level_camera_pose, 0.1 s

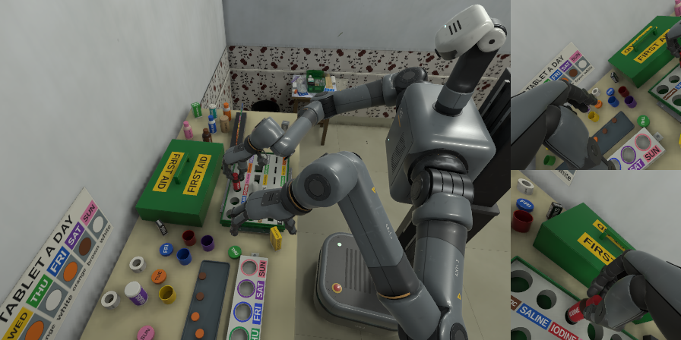R -84 725 660, -2 100 2, -99 -2 13, 11, tips 17 34 124, 25 61 124, 6 61 125, -14 43 57. L 10 536 342, 0 100 0, 97 0 -25, 96, tips 17 13 122, 29 -106 123, 6 -107 125, -18 -107 121. Base. Camera 833, -2 73 69, 100 2 0
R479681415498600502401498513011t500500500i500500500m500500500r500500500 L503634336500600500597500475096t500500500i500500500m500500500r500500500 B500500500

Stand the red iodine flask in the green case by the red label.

R479684415498600502401498513000t501508498i500496499m500494497 L503634335
